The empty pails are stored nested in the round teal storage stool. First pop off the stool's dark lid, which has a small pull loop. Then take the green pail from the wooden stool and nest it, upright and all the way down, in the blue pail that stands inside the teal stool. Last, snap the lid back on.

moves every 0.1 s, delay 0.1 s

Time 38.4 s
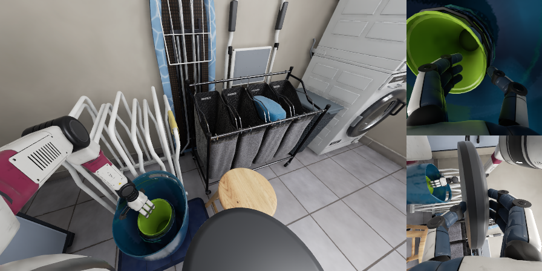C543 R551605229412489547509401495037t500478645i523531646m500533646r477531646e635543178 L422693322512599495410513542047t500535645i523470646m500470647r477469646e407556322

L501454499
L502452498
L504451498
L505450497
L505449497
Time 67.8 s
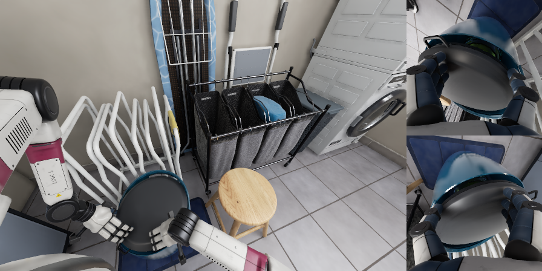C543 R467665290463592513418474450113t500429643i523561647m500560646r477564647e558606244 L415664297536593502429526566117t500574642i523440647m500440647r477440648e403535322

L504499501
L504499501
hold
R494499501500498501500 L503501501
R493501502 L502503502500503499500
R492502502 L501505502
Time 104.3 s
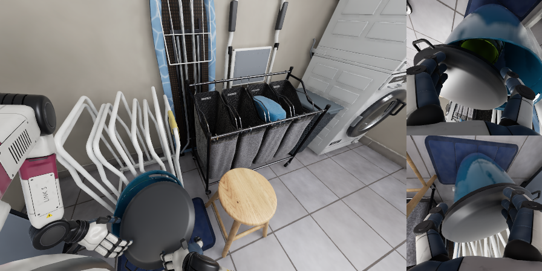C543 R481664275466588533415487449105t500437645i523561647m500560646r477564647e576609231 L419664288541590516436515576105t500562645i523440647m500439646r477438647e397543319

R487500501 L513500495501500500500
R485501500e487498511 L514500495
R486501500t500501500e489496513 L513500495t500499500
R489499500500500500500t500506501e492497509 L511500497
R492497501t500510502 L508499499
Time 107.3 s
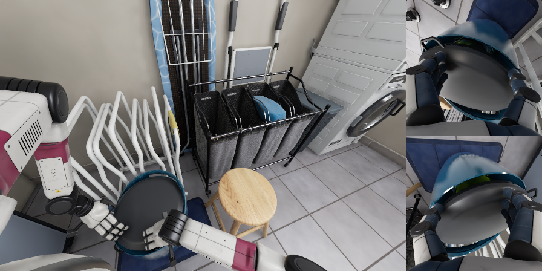C543 R461666289464592514415474455113t500429643i523561647m500560647r477564647e554601249 L409666299536593498434526570118t500575641i523440647m500439646r477438647e405538323

R495504501 L504506500
R495503500 L504505500
R495501500 L504503500500502499500
R495500500500498501500e495501498 L504502501
R495498501498498501500 L505500502498502500500
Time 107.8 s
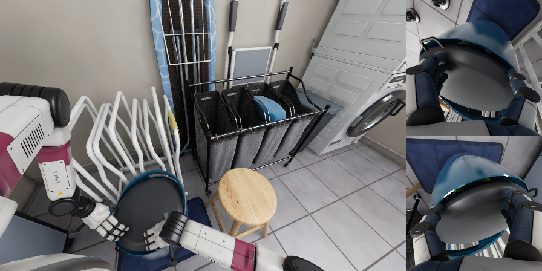C543 R461669289464592514415473455112t500430643i523561647m500560647r477564647e553602249 L409669299536593498434527570118t500575641i523440647m500439646r477438647e405540323

R495497501496498502500 L505499502496502500500
R495497502494498503500m500498500 L505498502493502500500
R495496502492498503500 L505498502492502500500
L505499501494502500500
hold
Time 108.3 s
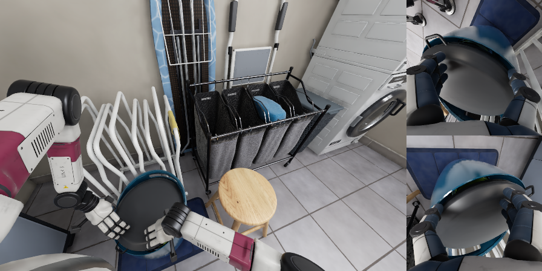C543 R461668290463593504415468459109t500430643i523561647m500557647r477564647e552600251 L409668300533594488433532567118t500575641i523440647m500439646r477438647e412540326

L504500500
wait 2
R497499500 L503501501
R499499501 L501501502
R501500501 L499501503
R501500501 L499501502
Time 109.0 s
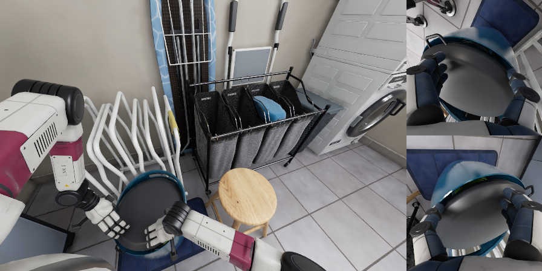C542 R461668290463593504415468458107t500432643i523561647m500557647r477564647e553600251 L408668301533594488433532567115t500572642i523440647m500439646r477438647e412540326

R502500501 L499501502
R502500501 L499501502
hold
hold
hold
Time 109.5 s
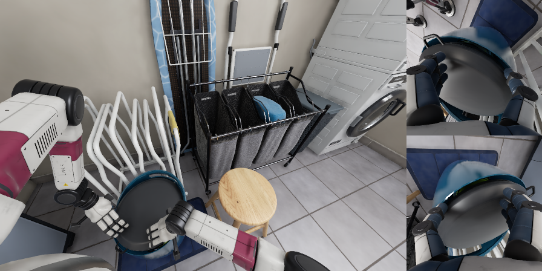C542 R463668290462592504416467457102t500437645i523561647m500557647r477564647e554600251 L407668302533594488434532568111t500568643i523440647m500439646r477438647e412540326

R500500500 L500501501
R502501500 L498501502
R503501500 L498502502
R504501500e504503497 L497502501
R505501500 L496501501
R506501499 L496501501
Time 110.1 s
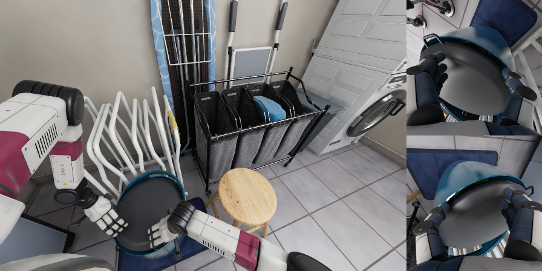C542 R464668290461592504416467457097t500442645i523561647m500557647r477564647e556601250 L406668302534593488434532568106t500564644i523440647m500439646r477438647e412540326

R507500498 L495501500
R507499498 L494501499
R507499497 L493500499
R506499497 L494499499
R504499498 L496499499
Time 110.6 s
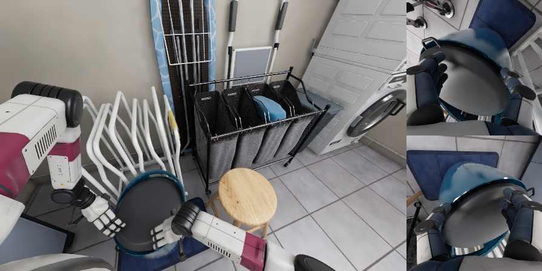C543 R468668289461592504416467457095t500444646i523561647m500557647r477564647e560601249 L403668302534593487435533568105t500562645i523440647m500439646r477438647e411541326

hold
hold
hold
R504485499503500500500e508499499 L499483500504500499500
R508469498506500499500e517496501 L500466501507500499500
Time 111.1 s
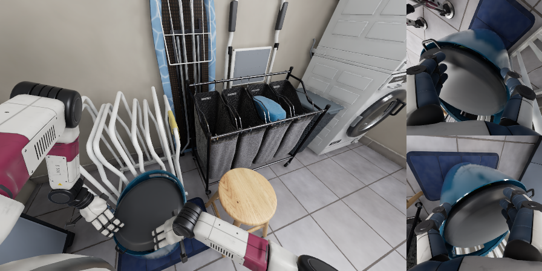C543 R469665288461592505416467456095t500444646i523561647m500557647r477564647e562601249 L402665302535593489435532569105t500562645i523440647m500439646r477438647e410538325

R512462498507500499500e521493503 L504461501508500498500
R514464498506500499500e521492503 L510467500507500498500
R519467497504500499500e523491502 L521479501
R525469495503500499500e526490501 L531489501502500500500
R529472494e530489499 L538496502e516492505
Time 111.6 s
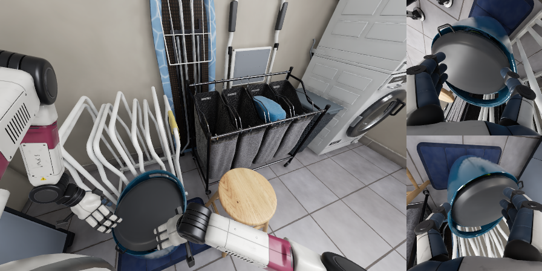C542 R478647287463592515416473453095t500444646i523561647m500557647r477564647e574597250 L411651303536593498435526571105t500562645i523440647m500440646r477438647e409523324

R529474495e529489497 L541499502e518495506
R520484496e518493498 L543499502e519497506
Re506497499 L542500501e521498506
R501500500 L542500501e526500507
L542500501
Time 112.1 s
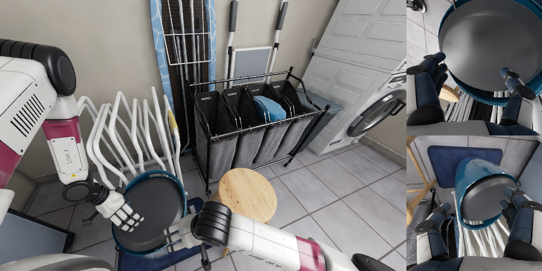C543 R486640285463592515416474453095t500444646i523561647m500557647r477564647e582594249 L433651304536593499435526571105t500562645i523440647m500440646r477438647e421521327

L542500502
L539500502
L525499500
L510500500
L501500500
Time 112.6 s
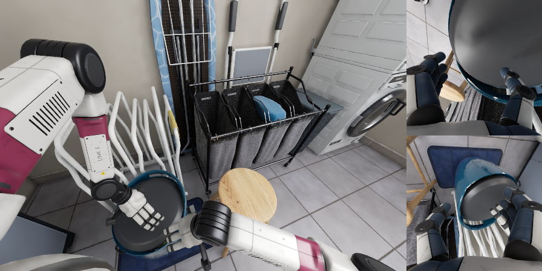C543 R486640285463592515416474453095t500444646i523561647m500557647r477564647e582593249 L448651304536593499435526571105t500562645i523440647m500440646r477438647e433521329

hold
hold
L500500500
L500502500
L500509500
L500517500
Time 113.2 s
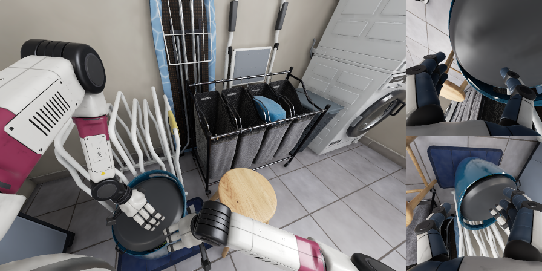C542 R486640285463592515416473453095t500444646i523561647m500557647r477564647e582593249 L448651304536593498435526571105t500562645i523440647m500440646r477438647e432523330

L500520501
L501519500
L501514500
L500509500
L500508500
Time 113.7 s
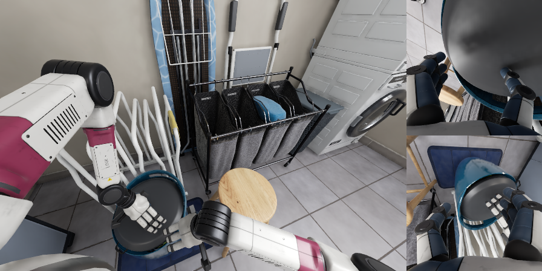C542 R486640286463592515416474453095t500444646i523561647m500557647r477564647e582593249 L448660304536593499435526572104t500561645i523440647m500440646r477438647e434531331

L500510500
L501512499
L501514499
L502515499
L502517498
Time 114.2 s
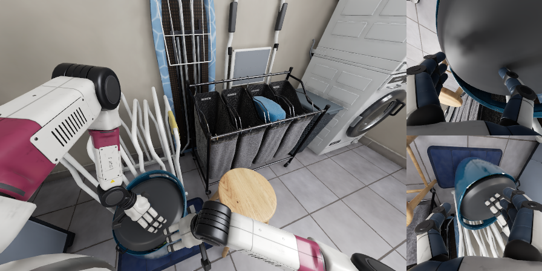C542 R486640286463592515416473453095t500444646i523561647m500557647r477564647e582594250 L447661306533594503434521572100t500557644i523440647m500440646r477438647e437532332

hold
L504516497
hold
hold
L504497497e476494498
